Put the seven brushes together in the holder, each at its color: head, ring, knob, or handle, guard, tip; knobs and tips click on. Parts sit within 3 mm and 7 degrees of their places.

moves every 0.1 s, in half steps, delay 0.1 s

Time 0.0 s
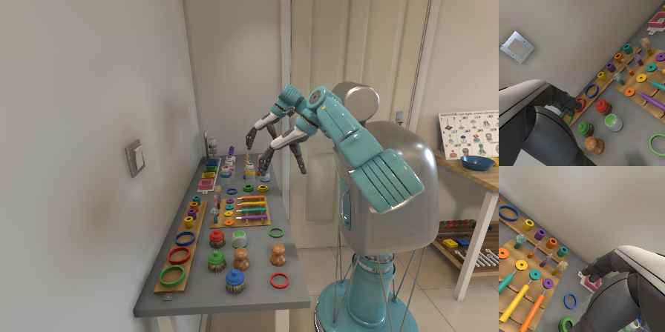C520 R510573500500600500400500510096t515488623i521606624m504606625e549538568 L521569427500600500600500490096t515512623i521394624m504394625e558547357

hold
L500498500
R500502500 L500496500
Re501496502 L500492500e492500502
Re502492501 L502486499e488500503
Re502490501 L502482499e490494503
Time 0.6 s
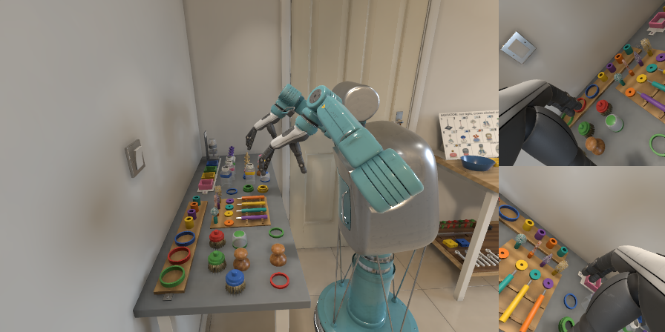C520 R510573500500600500400500510096t515488623i521606624m504606625e549538568 L521568427500600500599500490096t515512623i521394624m504394625e558547357

Re502488501 L502480499e495488504
Re503486503 L500476500e497484503
R500502500e503484503 L500474500e497480503
Re505482503 L501470502e499476502
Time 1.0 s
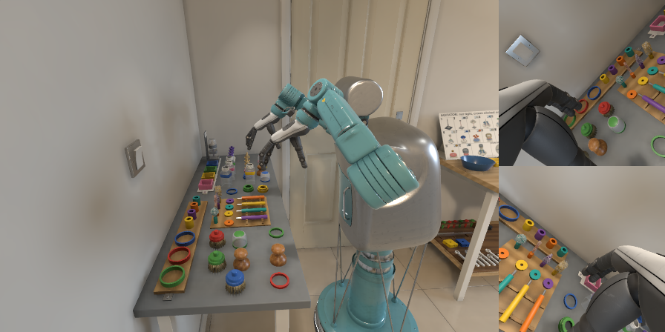C520 R510573500500600500400500510096t515488623i521606624m504606625e549535569 L521564427500600500600500490096t515512623i521394624m504394625e556545358

Re505480503 L501466502e501474504
Re504482501 L500464500e499474504
R498502501e504480501 L499462498e501472504
Re504480501 L500460500e499470504
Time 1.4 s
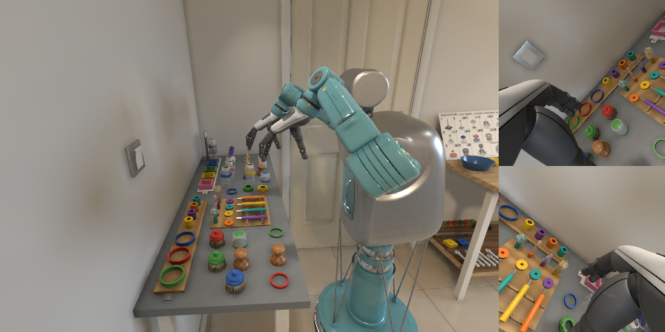C520 R510573500500600500400500510096t515488623i521606624m504606625e550531569 L521557427500600500600500490096t515512623i521394624m504394625e556540359

Re502480501 L500456500e499468504
Re504478501 L500456500e501464504
Re504476501 L500456500e501464504
Re504476499 L500454500e502462506
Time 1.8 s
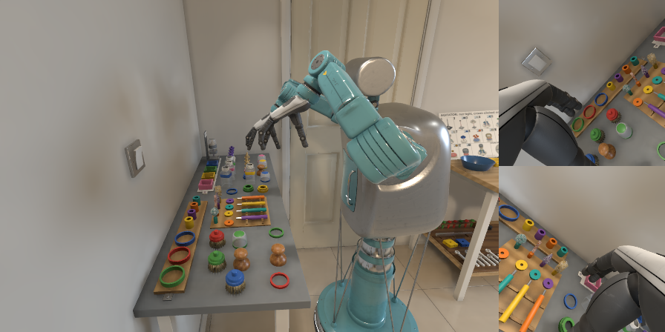C520 R510573500500600500400500510096t515488623i521606624m504606625e551526569 L521548427500600500600500490096t515512623i521394624m504394625e556533360

Re504476499 L498456501e501464504
Re504476499 L500456500e501464504
Re504474499 L500454500e503462503
Re503476497 L500456500e503462503
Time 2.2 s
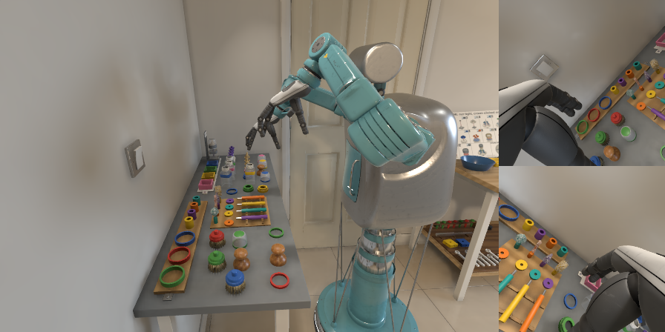C520 R509573500500600500400500510096t515488623i521606624m504606625e552521569 L521538427500600500599500490096t515512623i521394624m504394625e557525361

Re503478497 L500458500e501464504
R500500500e503478497 L500460500e501466504
R500498500e501480498 L498464501e501468504
Re501480498 L498464501e501468504
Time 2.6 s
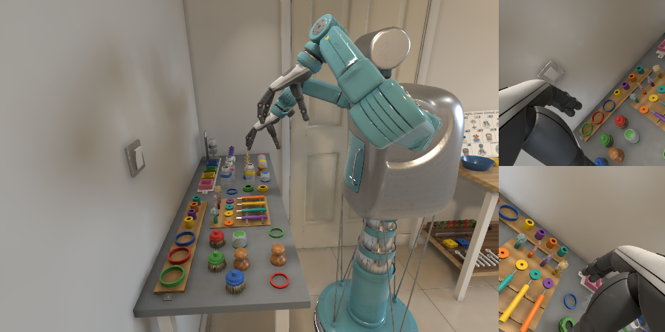C520 R510573500500600500400500510096t515488623i521606624m504606625e553516568 L521530427500600500600500490096t515512623i521394624m504394625e557517362

Re501478498 L500464500e501468504
Re501478496 L500466500e501470502
Re501478496 L500468500e502470501
Re501482496 L500472500e501474502
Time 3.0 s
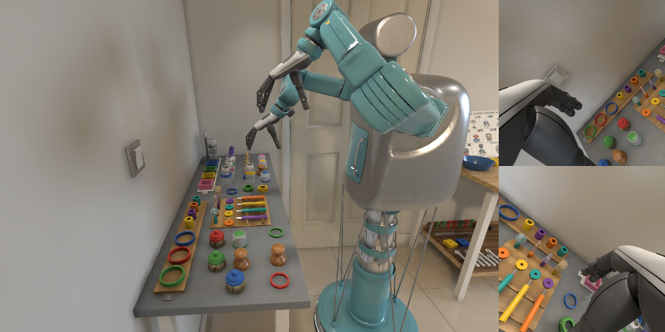C520 R510573500500600500400500510096t515488623i521606624m504606625e553512567 L521521427500600500600500490096t515512623i521394624m504394625e557510363

Re501488498 L500476500e499482502
R500498500e501490498 L498480501e497488503
Re501492498 L498484501e495490505
L500486500e497492503
